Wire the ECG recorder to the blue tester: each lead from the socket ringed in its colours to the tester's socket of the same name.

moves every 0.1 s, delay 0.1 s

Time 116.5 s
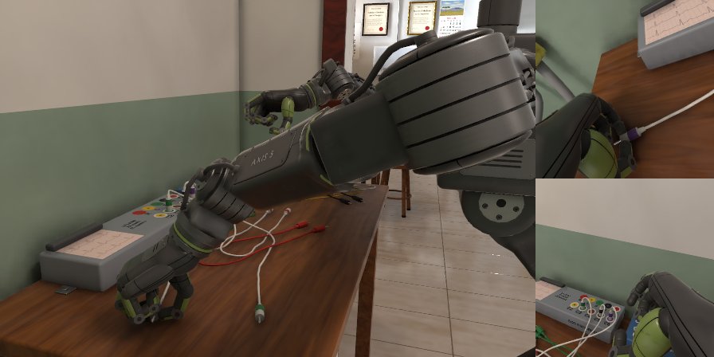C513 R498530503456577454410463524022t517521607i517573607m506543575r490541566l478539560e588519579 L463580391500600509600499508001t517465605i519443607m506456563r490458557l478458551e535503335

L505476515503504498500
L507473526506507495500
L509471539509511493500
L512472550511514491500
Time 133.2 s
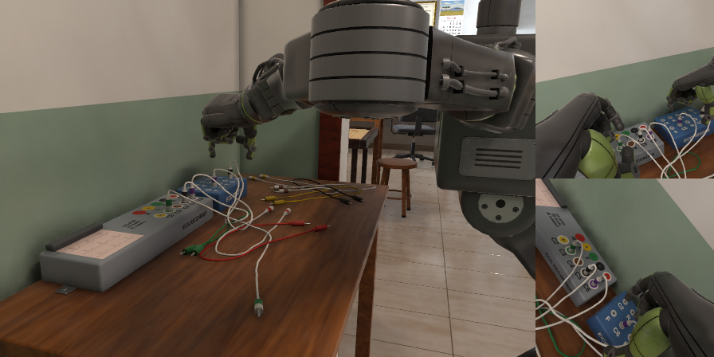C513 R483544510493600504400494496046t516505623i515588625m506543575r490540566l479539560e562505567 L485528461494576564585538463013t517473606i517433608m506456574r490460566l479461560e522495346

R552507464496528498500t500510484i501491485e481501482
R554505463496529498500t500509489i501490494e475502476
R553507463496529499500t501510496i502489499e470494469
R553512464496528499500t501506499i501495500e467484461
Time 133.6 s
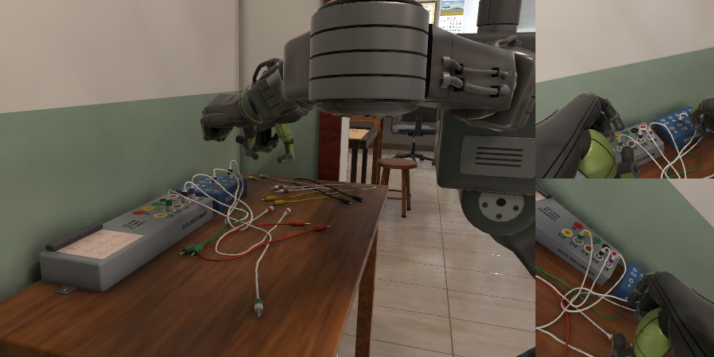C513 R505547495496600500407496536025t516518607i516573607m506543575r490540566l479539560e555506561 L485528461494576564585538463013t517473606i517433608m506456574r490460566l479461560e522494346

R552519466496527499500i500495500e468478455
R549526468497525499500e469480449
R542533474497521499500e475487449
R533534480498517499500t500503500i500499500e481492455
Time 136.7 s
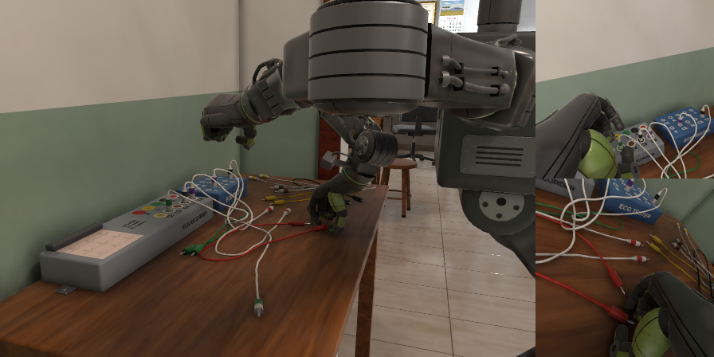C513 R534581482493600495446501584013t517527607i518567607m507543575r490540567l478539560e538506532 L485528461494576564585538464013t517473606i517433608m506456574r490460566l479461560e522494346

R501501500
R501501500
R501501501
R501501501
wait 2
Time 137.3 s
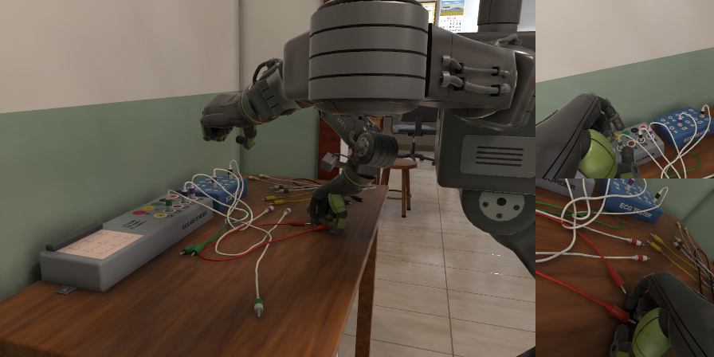C513 R534582482493600495446501584013t517527606i518567607m507543575r490540567l478539560e538507531 L485528461494576564585538464013t517473606i517433608m506456574r490460566l479461560e522494346

Rt500505500i500496501
hold
Ri500495500
Ri500495500
hold
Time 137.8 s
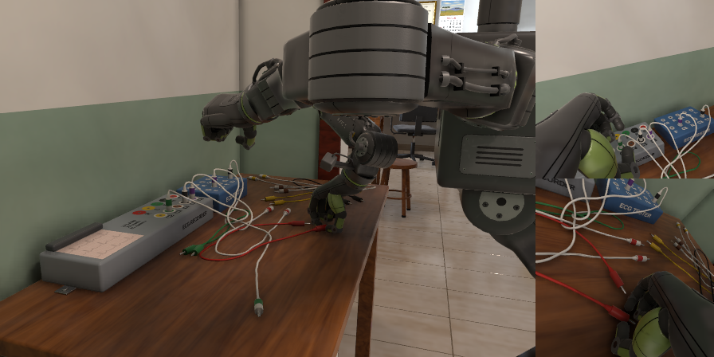C513 R534582482493600495446500584006t517532606i518563607m507543575r490540567l478539560e538507532 L485528461494576564585538463013t517473606i517433608m506456574r490460566l479461560e522494346

Rt500501500i500496500
Rt500502500i500496500
Rt500503500i500496500
Rt501501500i500501500
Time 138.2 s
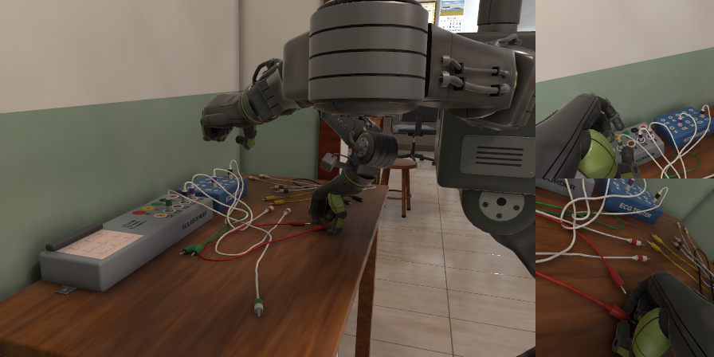C513 R534582482493600495446500584002t517533606i518558607m507543575r490540567l478539560e538507531 L485528461494576564585538463013t517473606i517433608m506456574r490460566l479461560e522494346

Rt501502499i501498499m500500499r500500499l500500499
Rt501505497i501494497m500500497r500500497l501500497
Rt501508496i501492496
Rm500500497r500500497l501501497
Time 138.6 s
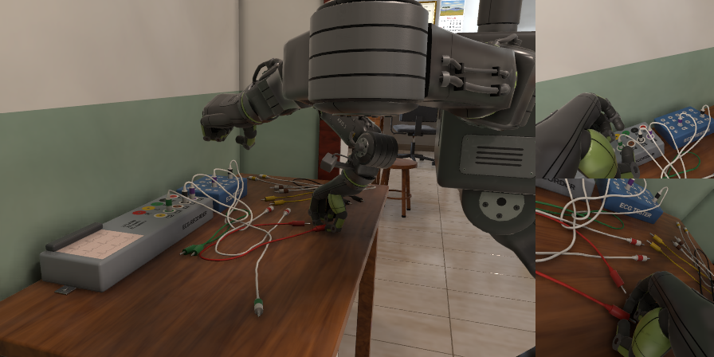C513 R534582482493600495446500584001t518534605i519557607m507543573r490540565l479539558e538507531 L485528461494576564585538463013t517473606i517433608m506456574r490460566l479461560e522494346

Rt501508497i502492497m500500497r500500497l501501497
Rm500500497r500500497
R501501500i501492497m500500497r500500497l500500498
Rm500500497r500500497l500500498
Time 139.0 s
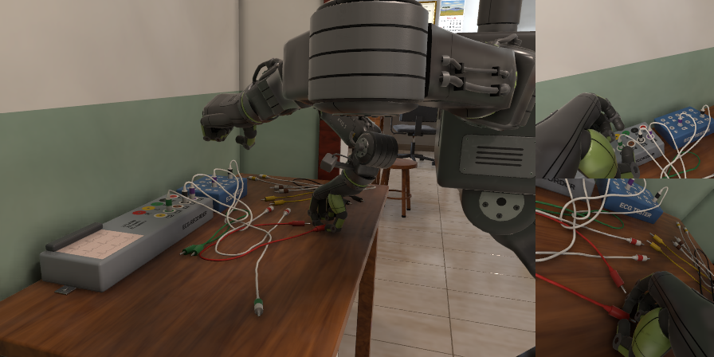C513 R534582482493600495446500584000t518535605i520557607m507543569r490540561l479540555e538507531 L485528461494576564585538463013t517473606i517433608m506456574r490460566l479461560e522494346

hold
Rm500500497r500501497l500501498
R501500501
hold
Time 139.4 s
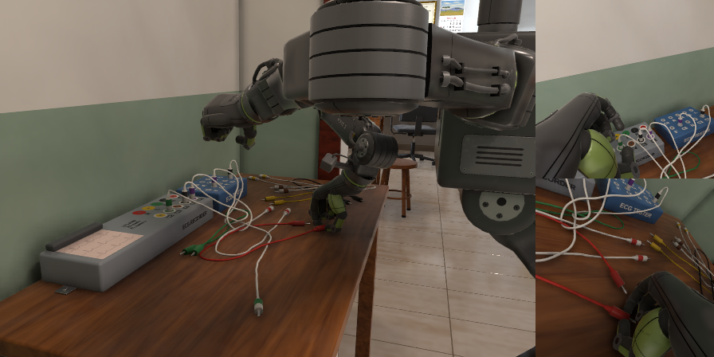C513 R534582482493600495446500584000t517535605i519556607m507543566r490540558l479540552e538507531 L485528461494576564585538464013t517473606i517433608m506456574r490460566l479461560e522494346

Rm500501498r500501499l500501499
hold
hold
Rt501508496m500501499r499501499
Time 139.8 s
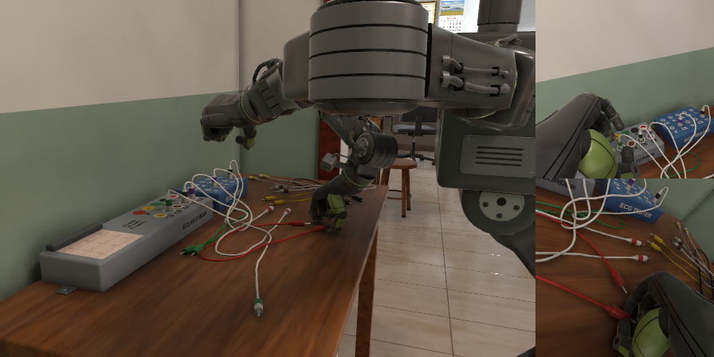C513 R534582482493600495446500584001t517535606i519556607m507544563r490541557l478541551e538507532 L485528461494576564585538464013t517473606i517433608m506456574r490460566l479461560e522494346

R501499501 Lt499506501i499494500
R501497501
R501491500 Lt499505500
R501484500 Lt500502499
R497479502498497501500
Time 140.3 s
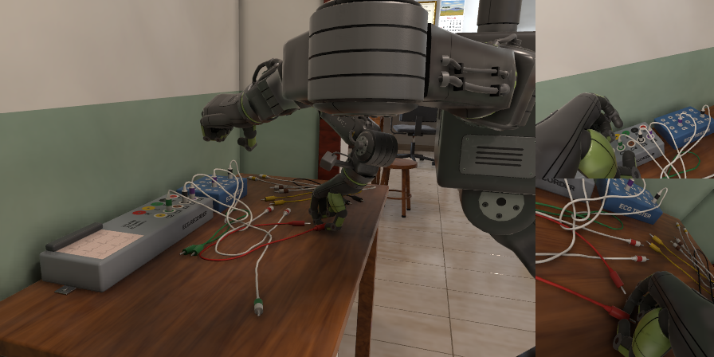C513 R534580482493600495446501584001t517535606i519557607m507545563r490542556l478542551e538506532 L485528461494576564585538463021t516478607i516427608m506456574r490460566l479461560e522494346

R492474504495493502500
R486471506490488502500
R480469507486483502500
R476470509484479503500
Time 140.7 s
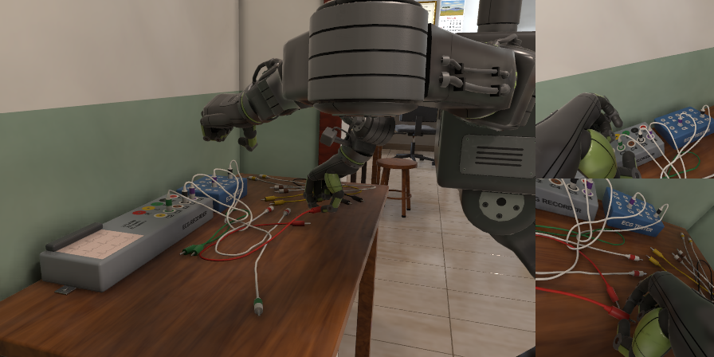C513 R530570483492599487438506578001t517535606i519557607m507545563r490542556l478542551e541498541 L485528461494576564585538464022t517479606i516427608m506456574r490460566l479461560e522494346

R473473509482477503500
R472478509481477501500e549494552
R471485509481477499500e544501540
R471491509481477498500e535506529 L502500502
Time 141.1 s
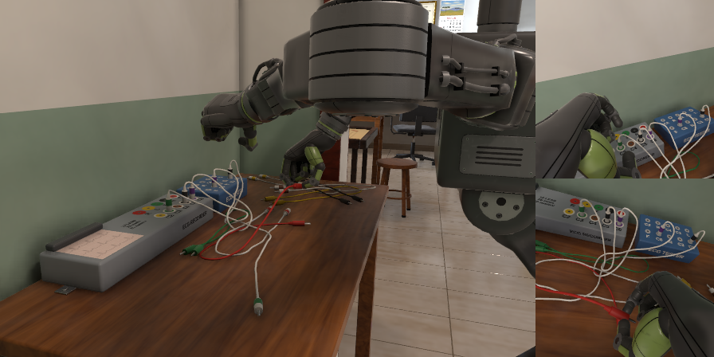C513 R519559486499592460416521551001t517535606i519557607m507545563r490542556l478542551e559492564 L485528461494576564585538463022t517479606i516427608m506456574r490460566l479461560e522494346

R471495509482478497500 L503501506
R471495509483479496500 L505503513
R472494508484481495500 L507507521
R473491507485482494500 L510510529
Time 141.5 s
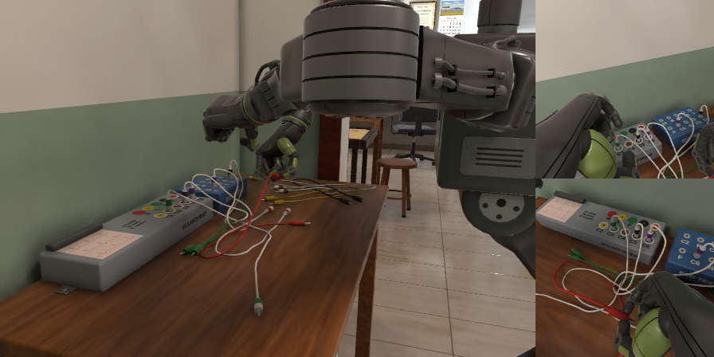C513 R507556488520578441407534514001t517535606i519557607m507545563r490542556l478542551e569495572 L486529464493576564585538464022t517479606i516427608m506456574r490460566l479461560e519495348

R474489505486481493500 L512511536501499501500e473506535
R476488504487481493500 L513512539
R480489503488483493500 L512511536
R484490502491486495500 L510508528
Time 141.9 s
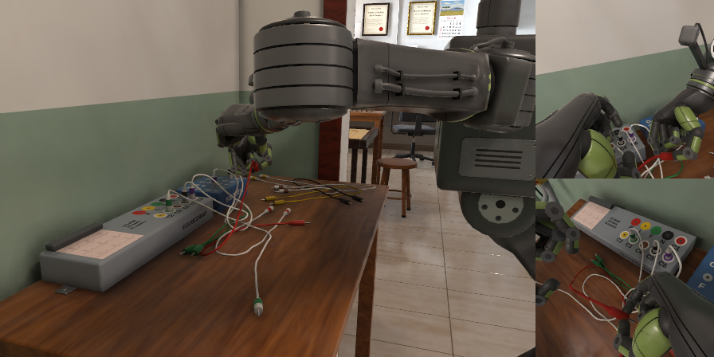C513 R496551490545562435412544481001t517535606i519557607m507545563r490542556l478542551e562505567 L490534478493576565585539464022t517479606i516427608m506456574r490460566l479461560e509498362

R490493501494491497500 L508506519
R495495500496495498500 L505503511
hold
hold
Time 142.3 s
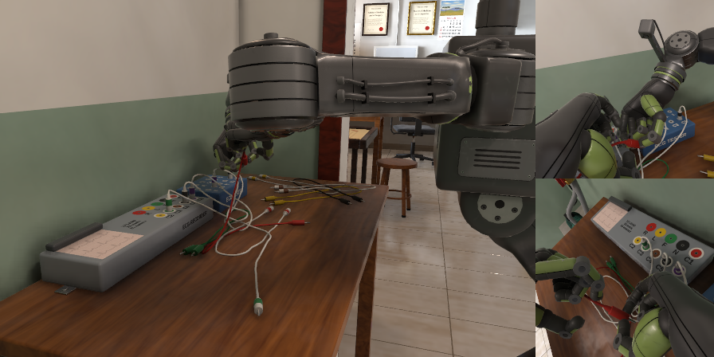C513 R491547491558552437419546463001t517535606i519557607m507545563r490542556l478542551e554509559 L493537487493576565585539465022t517479606i516427608m506456574r490460566l479461560e503501373

hold
hold
hold
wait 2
L502499500
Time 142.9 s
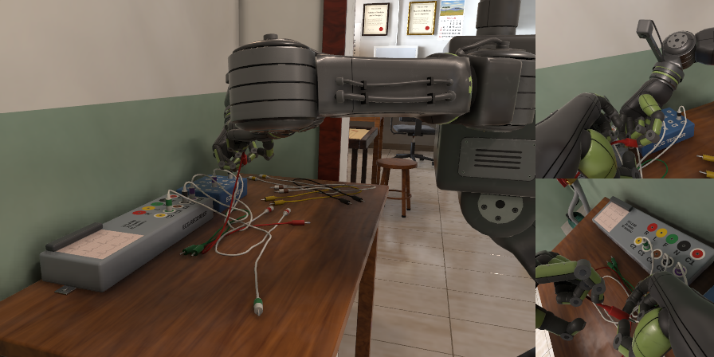C513 R491547491558551437419546463001t517535606i519557607m507545563r490542556l478542551e554509559 L493537488493576565585539465022t517479606i516427608m506456574r490460566l479461560e503501373

hold
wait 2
L498502501500499500500t501495500i501505499
L495506503500498501500
L491510505500497502500t500496500i500505500
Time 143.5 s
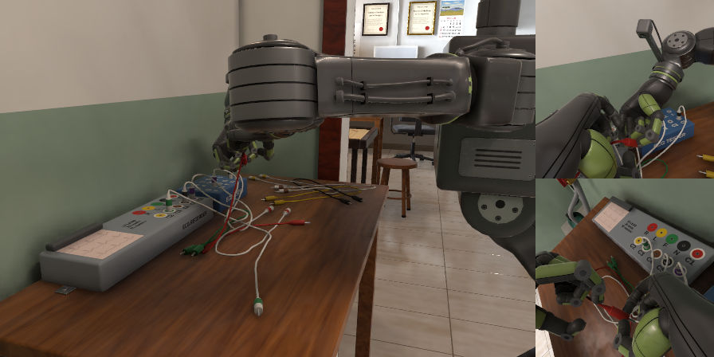C513 R491547491558551437419546463001t517535606i519557607m507545563r490542556l478542551e554509559 L493538488492576565585539465021t517478606i517428608m506456574r490460566l479461560e503502373

L490512506500497503500t500498500i500504500e497507510
L493511506500498502500
R500499499 L496509507500499502500t500498500m500500501
L499508507t500501500i500502500
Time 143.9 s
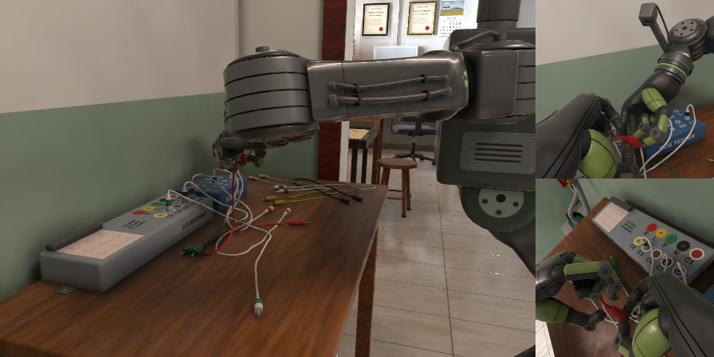C513 R491547491558551437419546463001t517535606i519557607m507545563r490542556l478542551e554508559 L489542490487575565585541468013t517474606i517434608m506456573r490460566l479461560e502504377

L500503506t500497499i501505499m500500499r500500498l500500498
Lt500499500i500501500m500500501r500500499l501500500
Li500498500m500500502r499500500
R501497498 Lr500500501l500500501
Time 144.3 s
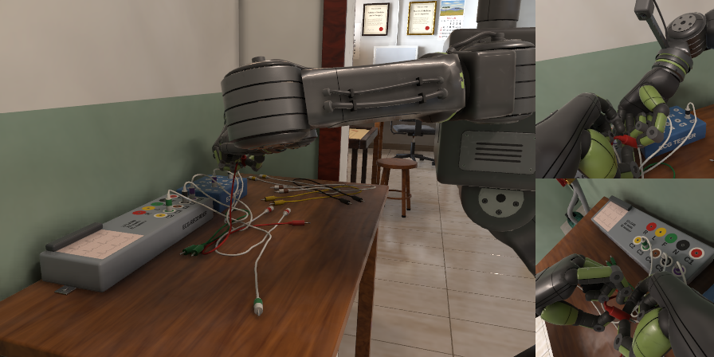C513 R491548492558551437419546463001t517535605i519557607m507545563r490542556l478542551e554508559 L488544492487575564585542469010t517471606i518437607m506456571r490460565l479461559e501507379

Lm500499504
Lm500500504
Lt500496500i500504500m500500503
Lt500495500m500500501
